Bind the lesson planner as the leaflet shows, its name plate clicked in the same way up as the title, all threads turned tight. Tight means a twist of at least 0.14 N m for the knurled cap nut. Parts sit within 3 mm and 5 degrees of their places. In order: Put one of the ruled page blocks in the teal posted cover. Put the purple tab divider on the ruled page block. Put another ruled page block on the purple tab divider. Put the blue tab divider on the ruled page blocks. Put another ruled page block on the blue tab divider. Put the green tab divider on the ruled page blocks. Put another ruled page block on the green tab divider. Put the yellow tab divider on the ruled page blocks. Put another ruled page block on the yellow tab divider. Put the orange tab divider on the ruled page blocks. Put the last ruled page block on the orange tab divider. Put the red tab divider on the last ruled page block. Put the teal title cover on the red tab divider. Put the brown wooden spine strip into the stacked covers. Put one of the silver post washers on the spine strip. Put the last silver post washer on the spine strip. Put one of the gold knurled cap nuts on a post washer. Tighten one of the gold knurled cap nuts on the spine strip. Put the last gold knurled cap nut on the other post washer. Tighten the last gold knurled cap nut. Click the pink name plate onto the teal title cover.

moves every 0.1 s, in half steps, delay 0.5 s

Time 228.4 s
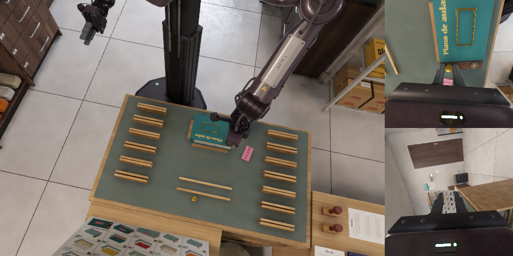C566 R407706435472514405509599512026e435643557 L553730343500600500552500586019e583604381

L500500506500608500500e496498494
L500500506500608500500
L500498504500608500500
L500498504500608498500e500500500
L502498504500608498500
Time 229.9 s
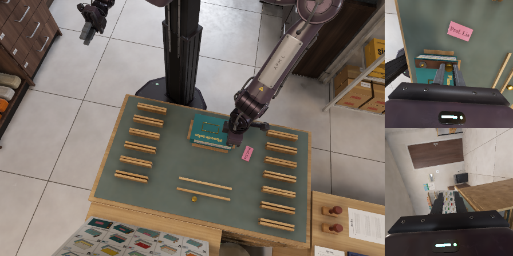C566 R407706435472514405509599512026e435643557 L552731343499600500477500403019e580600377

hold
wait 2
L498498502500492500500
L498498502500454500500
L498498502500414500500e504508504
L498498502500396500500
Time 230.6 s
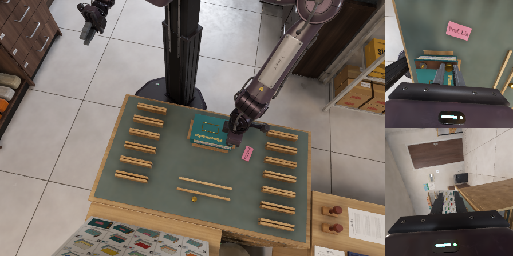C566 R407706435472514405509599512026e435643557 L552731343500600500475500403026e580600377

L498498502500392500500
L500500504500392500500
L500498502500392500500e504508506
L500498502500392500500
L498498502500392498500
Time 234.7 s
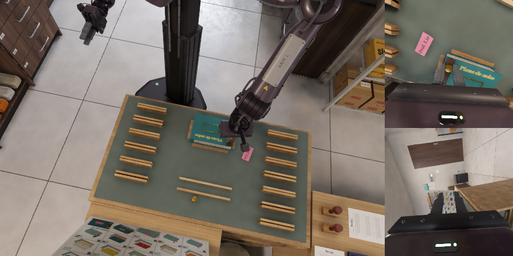C566 R407706435472514405509599512026e435643557 L552731343500600500400500504019e586609386

L498498504500602500500
L498498504500602500500
L498498504500602500500
L498498504500602500500
L498498504500602500500e496496494
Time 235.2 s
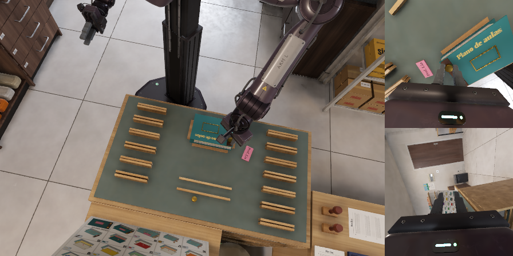C566 R407706435472514405509599512026e435643557 L553731343500600500456500590019e584606383

L498498504500602500500
L498498504500604500500
L498498504500604500500e500496500
L498498504500602500500
L500498504500602500500
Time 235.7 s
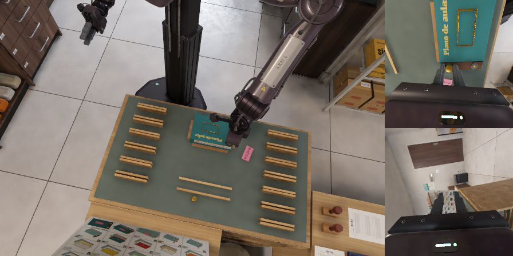C566 R407706435472514405509599512026e435643557 L553731343500600500549500587019e583604381

L500498504500604500500
L500498502500596500500
L500498500500560500500
hold
L500498502
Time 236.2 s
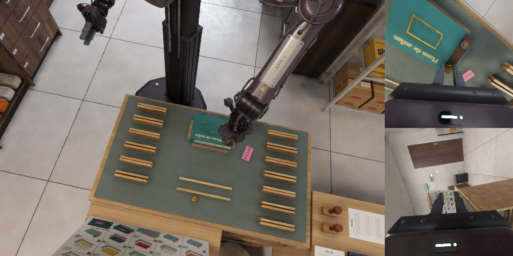C566 R407706435472514405509599512026e434643557 L552731343500600500598500518019e582603380

L500498502498502500500
hold
hold
L500498502500544500500
L500498502500588500500e500498500
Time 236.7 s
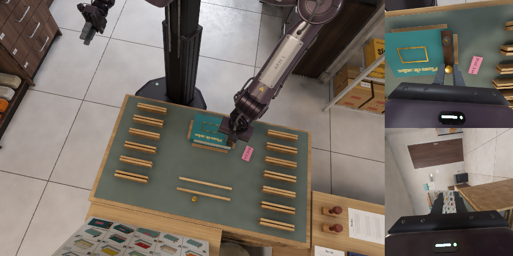C566 R407706435472514405509599512026e434643557 L552731343500600500593500464018e581602379

L500498502500604500500
L500498502500604500500
L498498504500606500500
L496498504500598500500
L496498504500562500500
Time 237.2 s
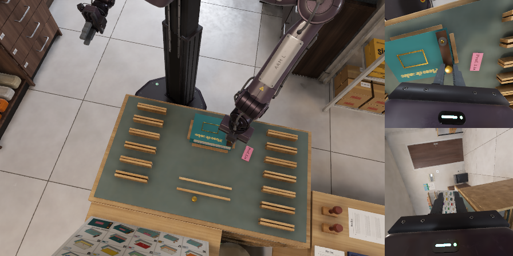C566 R407706435472514405509599512026e434643557 L552731343500600500583500444018e581602379

hold
hold
hold
L498498506500502500512
hold
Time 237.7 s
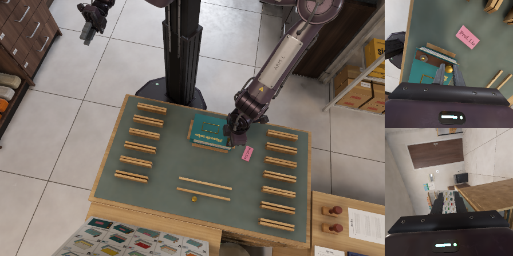C566 R407706435472514405509599512026e434643557 L553731343500600500503500400018e580600377

hold
hold
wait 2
L500492502e507502511
L502476500e511494519
L493468487500488500500
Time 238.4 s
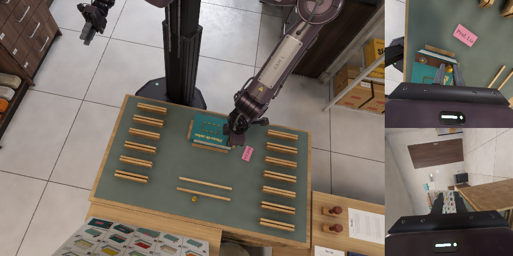C566 R407706435472514405509599512026e434643557 L552731343500600500501500400029e580600377

L476472468500470500500
L462482447500456500500
L456494437500448500500
L455500431500444500504
L457502433500442500500
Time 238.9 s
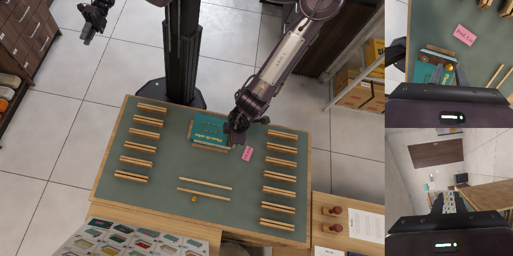C566 R407706435472514405509599512026e435643557 L552727342500600500505500400030e582599380

L457502433500442500500
L456502435500442500500
L454500435500442500500
L456500435498442500500
L457502433498444500500
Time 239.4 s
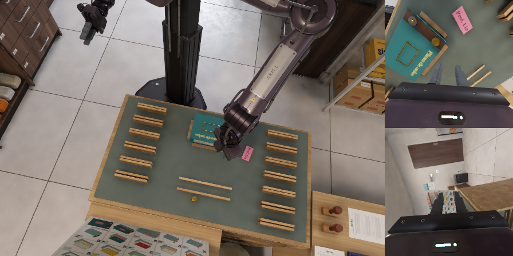C566 R407706435472514405509599512026e435643557 L542725327500600500546500411030e578605372

L457502433500444500500
L456502435500444500500
L458502437498444498500
L466500447498454498500e438518470
L474498464498468500500
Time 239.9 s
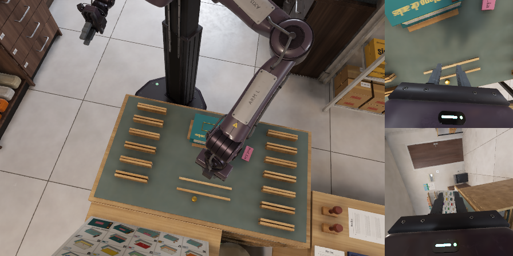C566 R407706435472514405509599512026e435643557 L530726308500600500586500449034e567615361

L487498481498482500500
L496498496500492500500
hold
hold
L500498502
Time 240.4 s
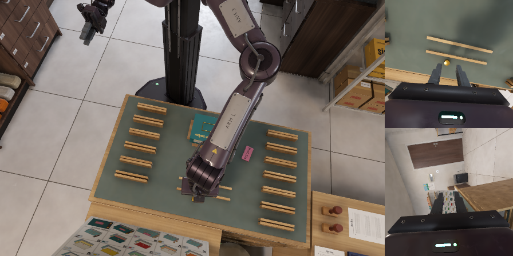C566 R407707435472514405509599512026e435643557 L519727290500600500600500498034e548624350

L500504502
L500516502
L500532504
L502546504
L502548502
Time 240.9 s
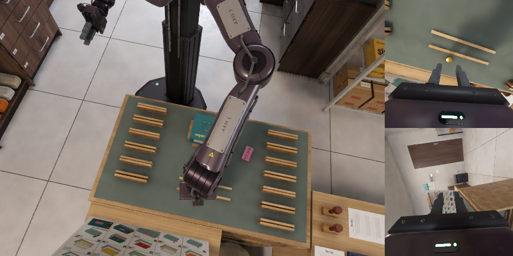C566 R407706435472514405509599512026e435643557 L518727289500600500600500501034e546624349

L500540502
L498526502498500500500
L500516504
L500508504
hold
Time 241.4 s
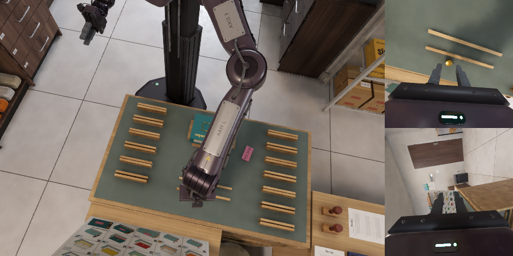C566 R407706435472514405509599512026e435643557 L518737289500600500600500501034e542629348

L502500502500500500466
hold
hold
hold
hold
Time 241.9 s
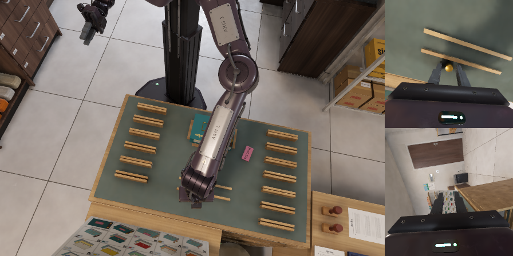C566 R407706435472514405509599512026e435643557 L518742289500600500600500501034e540632348

hold
L500486504
L500470502
L500448504500498500500
L501426508500496500500
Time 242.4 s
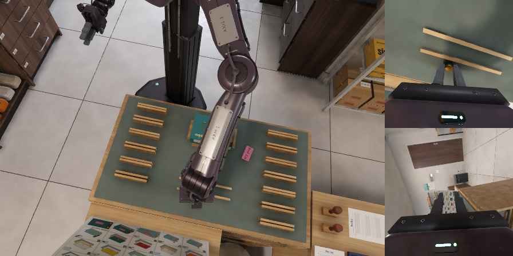C566 R407706435472514405509599512026e435643557 L518742289500600500600500501019e539632348

L512426525500476500500
L524450552500446500500
L535476571500426500500
L541488577500418500500
L541492579502416502500
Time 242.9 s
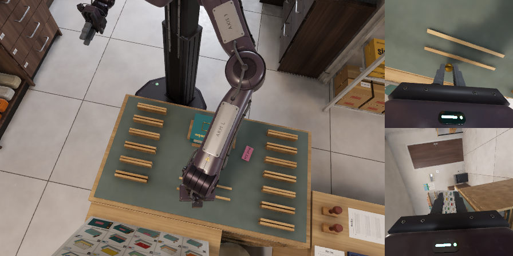C566 R407706435472514405509599512026e435643557 L519732290500600500600500503019e546626349

L539492579502416502500
L537492577500416500500
L539492577500416500500
L539492579502416502500
L541492579502414502500e537462545
